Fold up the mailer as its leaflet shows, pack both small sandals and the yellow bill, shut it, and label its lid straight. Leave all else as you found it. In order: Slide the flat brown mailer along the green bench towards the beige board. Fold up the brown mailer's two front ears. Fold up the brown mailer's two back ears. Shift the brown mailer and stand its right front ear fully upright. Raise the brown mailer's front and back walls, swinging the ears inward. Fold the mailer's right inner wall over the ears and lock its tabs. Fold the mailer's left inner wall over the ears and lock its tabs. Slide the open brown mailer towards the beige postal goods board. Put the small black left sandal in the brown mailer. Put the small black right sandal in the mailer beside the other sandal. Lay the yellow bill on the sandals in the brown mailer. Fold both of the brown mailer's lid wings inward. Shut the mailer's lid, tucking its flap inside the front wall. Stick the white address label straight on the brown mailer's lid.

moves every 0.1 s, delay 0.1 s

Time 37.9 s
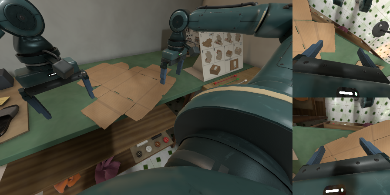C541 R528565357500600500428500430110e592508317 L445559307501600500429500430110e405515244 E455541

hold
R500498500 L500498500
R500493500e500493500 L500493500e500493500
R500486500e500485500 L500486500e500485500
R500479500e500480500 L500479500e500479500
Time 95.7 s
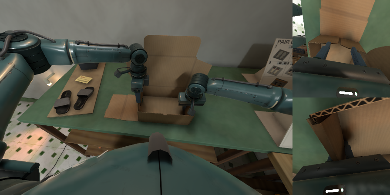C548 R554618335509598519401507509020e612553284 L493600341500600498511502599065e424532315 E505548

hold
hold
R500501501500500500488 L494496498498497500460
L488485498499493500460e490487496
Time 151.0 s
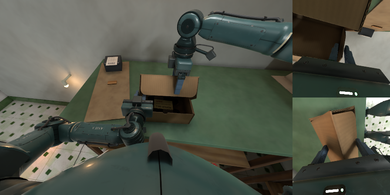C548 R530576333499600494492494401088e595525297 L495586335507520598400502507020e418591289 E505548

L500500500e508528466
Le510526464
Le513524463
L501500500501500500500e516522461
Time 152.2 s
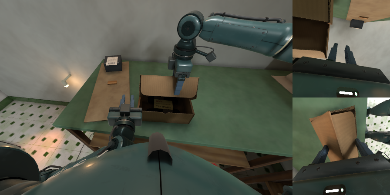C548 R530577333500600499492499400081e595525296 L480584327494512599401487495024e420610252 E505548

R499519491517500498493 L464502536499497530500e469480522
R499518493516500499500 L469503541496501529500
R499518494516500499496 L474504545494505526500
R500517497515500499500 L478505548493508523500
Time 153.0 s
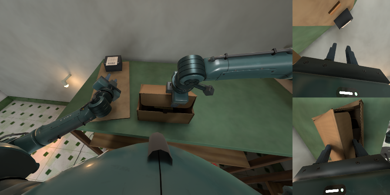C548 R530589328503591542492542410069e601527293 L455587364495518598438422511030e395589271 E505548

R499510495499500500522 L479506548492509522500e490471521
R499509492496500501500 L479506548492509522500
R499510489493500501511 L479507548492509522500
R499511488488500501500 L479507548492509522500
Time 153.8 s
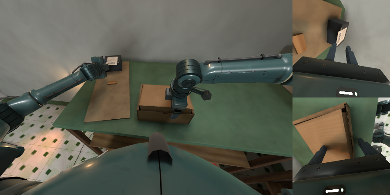C548 R529597322501598520492520402100e601531294 L438590401502537593496407537030e393568289 E505548

R500511498489500501500
R500508499494500500500
R500504499497500500500
hold
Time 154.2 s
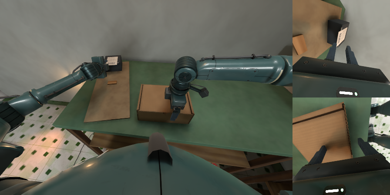C548 R529600321500600508492508401100e600534295 L438591402502538593497407538030e393568289 E505548

hold
R502482503499507500460 L501507507500500500497
R504465507499515501460e502482497 L502513514500499500497
R506463513500525502460e503480496 L502516517
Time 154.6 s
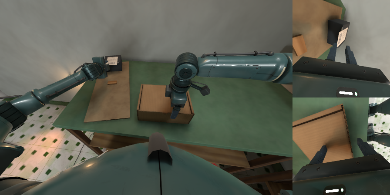C548 R530595322501600507485507401091e600533295 L439593404502538593497407538027e394568290 E505548

R509473517501534503460e503486496 L502515517500499500500
R510478519501538503460e501488497 L501514518500498500500
R510479519500539503461 L501511520
R509478519500539503500 L500507521
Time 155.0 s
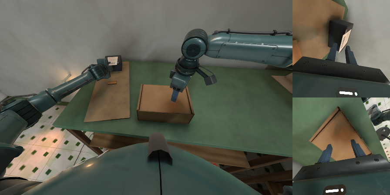C548 R533583329500600508439506421055e601526293 L439599411499538593496407537027e401571294 E505548

R510478519501539503500 L499503521500500500485
R510479519501539503500 L500500513
R510479519501539503500 L500499504500500500476
R509479519501538503500e495487500 L500495500
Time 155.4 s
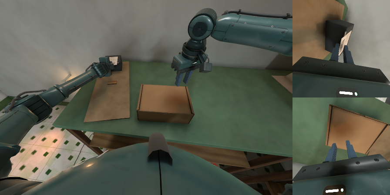C548 R537575336500600508408503461030e601522292 L439600418499537593496407537015e407571299 E505548

R509480518501536502500 L499492499
R506488511500523502500
R502496504 L500499499
R501500500500501500500
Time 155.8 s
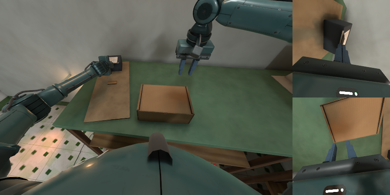C548 R540567343500600508400500509030e600518292 L439598418499537593496407537000e407570299 E505548

R500500500
L500497499501500500500
L500479494506500500500
L502461486510500501500
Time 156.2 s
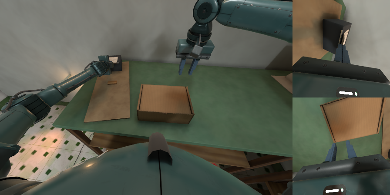C548 R540567343501600508400500509030e599518292 L439597418499536593496407536000e406570299 E505548

L507457474511501502500
L514466465510502501500e477501481
L519481458508503500500e480504480
L523492454506503500500
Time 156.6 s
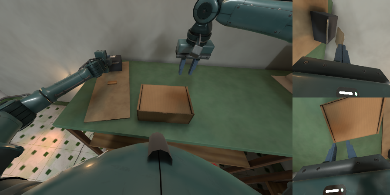C548 R540567343501600508400500509030e599518292 L442582408500523597498403523000e398570293 E505548

L525498452504503500500
L526499452504503500500
L526499452504504500500
L526500452503504500500
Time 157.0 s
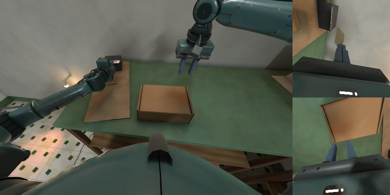C548 R540567343501600508400500509030e599518292 L454579385505515599499401515000e392574284 E505548

L526500452503504500500
L526500452504503500500e499509490
L529500454504503500500
L533500457503503500500
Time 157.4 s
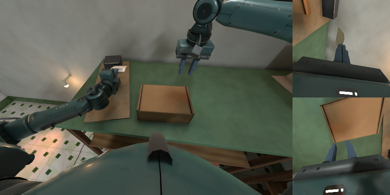C548 R540567343501600508400500509030e599518292 L463579367510511599499401511000e391578279 E505548

L538501462503503500500
L542501467503503500500
L545501472502502500500
L547501474502502500500e542524510
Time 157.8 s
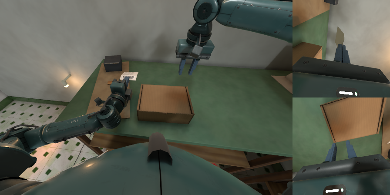C548 R540567343501600508400500509030e599518292 L481579349515506599500400506000e399587278 E505548

L548501475502502500500e544522509
L548500475502502500500e546520506
L548501474502502500500e547518502
L547501474502502500500e546516500
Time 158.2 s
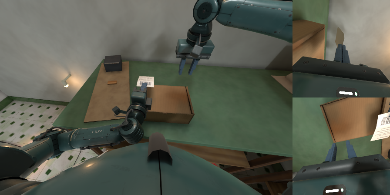C548 R540567343501600508400500509030e599518292 L502579338517503598500400503000e417597282 E505548

L547501475502502500500e546513498
L544501477502502500500e543510497
L528500485
L510500494
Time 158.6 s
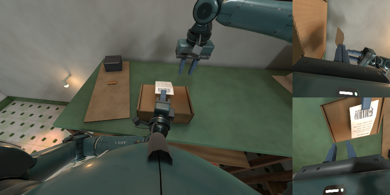C548 R540567343501600508400500509030e599518292 L521579327520500598500400500000e437603281 E505548

hold
hold
hold
hold
R490513503499500500500 L500519502498500500500
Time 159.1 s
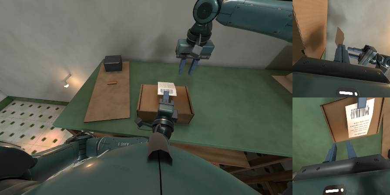C548 R540567343501600508400500509030e599518292 L522579327520500598500400500000e440603281 E505548

R480526506497500500500 L500535503496500500500
R475533507496500500500 L499533502494500500500
R475531507497500500500 L500521500493500501500
R476531506497500501500e478513513 L501514500494501501500
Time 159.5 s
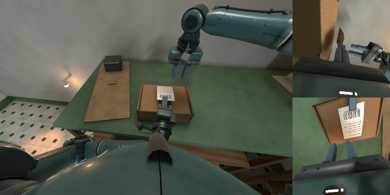C548 R534576345501600505400500509030e594522297 L522589328519505598500400505000e438605277 E505548

R478531506497501501500 L500511500495501500500
R483534505498501500500 L499507500497500500500
R489535503499500500500 L500502500
R496531502
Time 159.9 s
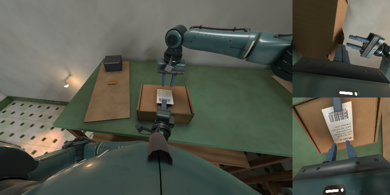C548 R525588347500600501400500510030e584529302 L522594328520512597501401512000e437606276 E505548

R499523501
R500512500
L500499499500500500514
hold
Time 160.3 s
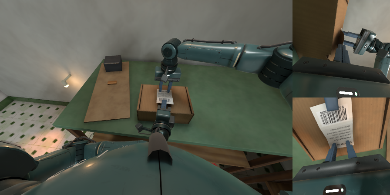C548 R523598348500600500400500509030e583534303 L522594328520512597501401512000e437606277 E505548

hold
R500507500
L500500500
L500500493497500500500e503500500
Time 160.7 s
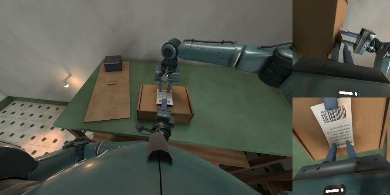C548 R523598348500600501400500509030e583534303 L522594328520512597501401512014e437606276 E505548

L500499484493500501500
L499499480492499501500
L499499482492499501500
L500500489
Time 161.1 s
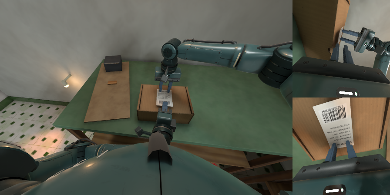C548 R523598348500600501400500509030e583534303 L522594322519520596502402520014e439607275 E505548

L500500497498500500500
hold
hold
hold
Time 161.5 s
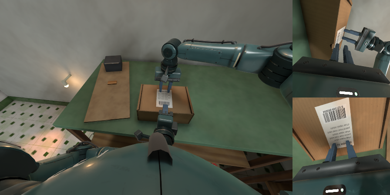C548 R523598348500600501400500509030e583534303 L522593319519524595502403524014e441608273 E505548

R500505500
R500498498
R499491494
R497489480e509490496
R497495468e514491494
R498508476e508499497
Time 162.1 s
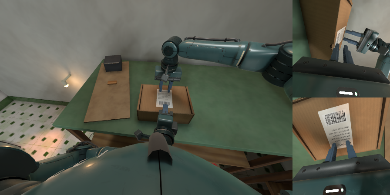C548 R523595344500600500400500509030e585532302 L522593319519524595502403524014e441608273 E505548

R499517491 L500501500
R500514499
hold
hold
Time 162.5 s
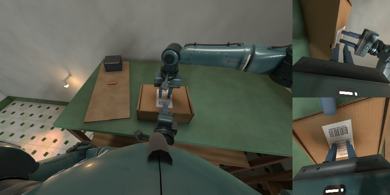C548 R522598338500600501400500509030e587532302 L522593319519524595502403524014e441608273 E505548

hold
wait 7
R500498498
R500490494
R498489481
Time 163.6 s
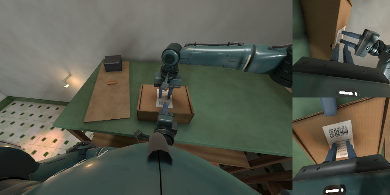C548 R522598337500600500400500509030e587532301 L522593318519524595502403524014e441608273 E505548

R496496469
R497508476
R499516492
R500513499
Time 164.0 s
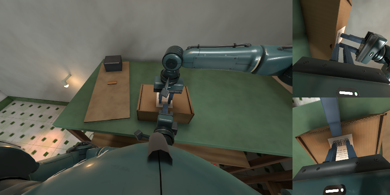C548 R521598328500600501400500509030e590531300 L522593319519524595502403524014e441608273 E505548

R500506500
hold
hold
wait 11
R504486502499500500530e502490498 L500500501500500500526
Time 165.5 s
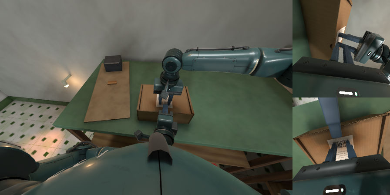C548 R521599328500600501400500509030e590532300 L522593319519524595502403524014e441608273 E505548

R509467504e506481495 L500498501
R518457508e512478491 L500485500
R527461510 L500471499
R532465513 L500465500
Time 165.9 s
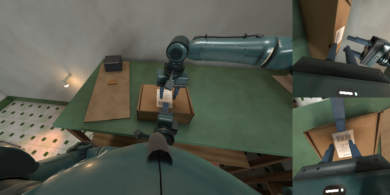C548 R525588330500600500400500509051e593526298 L522591319519524595502403524032e442607273 E505548

R533466513 L500467500
R533465513 L500479500
R531468512 L500493500
R520481508
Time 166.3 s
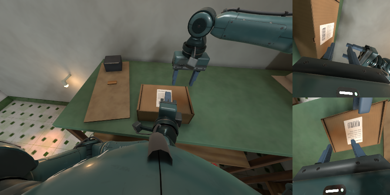C548 R539573335500600500400500509060e601521292 L522578318519524595502403524040e448606276 E505548

R507493503
hold
R499501500500500500500
hold
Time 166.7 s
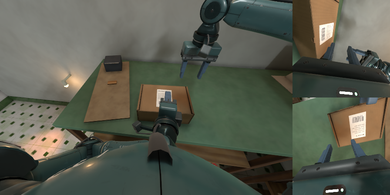C548 R544567337500600500400500509060e603519290 L522578318519524595502403524040e448606277 E505548

hold
hold
R500500500 L500500500
hold
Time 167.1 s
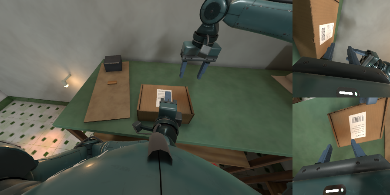C548 R544568337500600500400500509060e603519290 L522578318519524595502403524040e448606277 E505548

hold
hold
hold
hold
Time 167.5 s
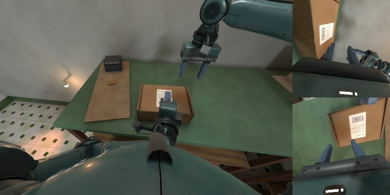C548 R544568337500600500400500509060e603519290 L522578318519524595502403524040e448606277 E505548

hold
hold
hold
hold
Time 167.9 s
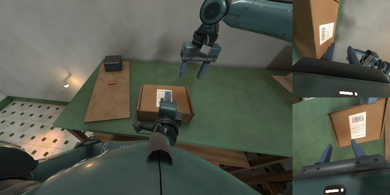C548 R544568337500600500400500509060e603519290 L522578318519524595502403524040e448606277 E505548

done
